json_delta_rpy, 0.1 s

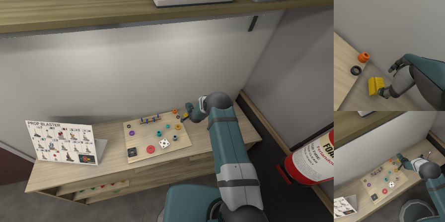R 722 159 61, 33 -1 -94, 90 31 31, 36, tips 15 12 124, 15 82 126, 6 44 74. Base. Head 11 51. Camera 15 187 927, 61 12 -78, 19 -98 0

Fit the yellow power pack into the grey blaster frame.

{"arm": {"position": {"x": 0.4, "y": -0.1, "z": -1.1}, "rotation": {"roll": -7.3, "pitch": -1.0, "yaw": 5.8}}}
